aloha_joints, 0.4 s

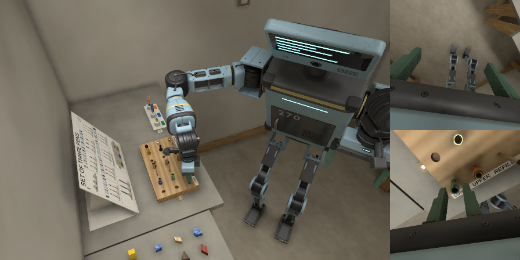R joints 111 56 -94 102 -94 83 -76, 501 -313 75, 0 0 -100, -85 -53 0, 27. L joints 142 34 -79 87 -68 115 -120, 483 193 412, 0 0 -100, 0 -100 0, 110. Torso joints 413. Base. Camera 1069 91 988, -61 -40 -68, -53 85 -2
[2.477, 0.597, -1.383, 1.512, -1.185, 2.013, -2.101, 1.00, 1.937, 0.986, -1.641, 1.787, -1.647, 1.441, -1.324, 0.24, 0.413, 0.000, 0.000, 0.000]

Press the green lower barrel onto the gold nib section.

[2.477, 0.597, -1.383, 1.511, -1.185, 2.013, -2.101, 1.00, 1.900, 0.976, -1.651, 1.773, -1.676, 1.404, -1.324, 0.24, 0.413, 0.000, 0.000, 0.000]
